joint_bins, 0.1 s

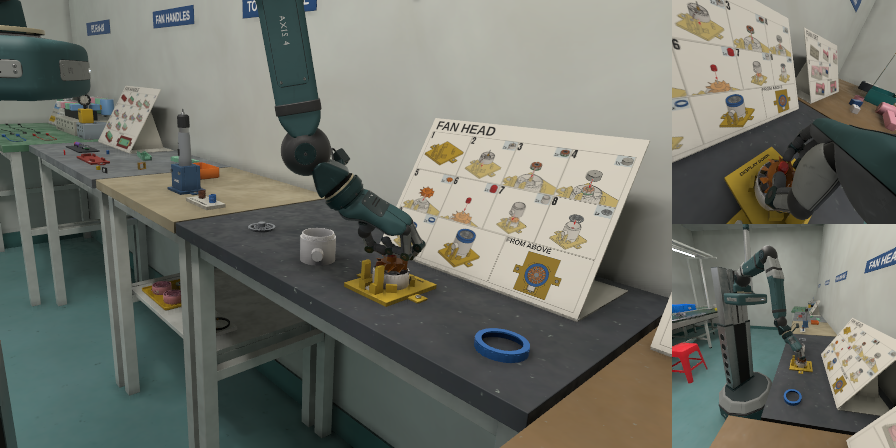R joints 13 68 101 -33 38, 634 -98 53, 28 31 -91, 74 -67 0, 10, tips 18 29 107, 18 65 108, 7 44 73. Torso joints 781. Base. Camera 321 -860 343, 26 93 -27, 97 -26 4

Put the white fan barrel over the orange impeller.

128 126 130 129 128 27 128 128 128 128 128 128 128 128 129 128 128 128 128
